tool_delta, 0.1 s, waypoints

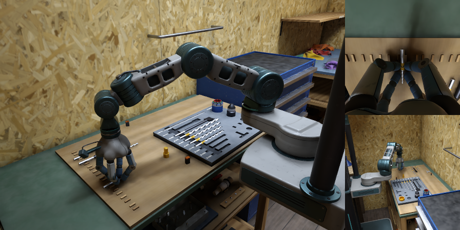R -200 535 688, 1 100 0, 3 0 100, 19, tips 0 -19 157, 20 0 157, 0 19 156, -19 0 156. Base. Camera 567, -1 42 91, 100 3 0

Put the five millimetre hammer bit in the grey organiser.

R500500501500500500503t500499500i501500501m500502501r498500501 B500500500
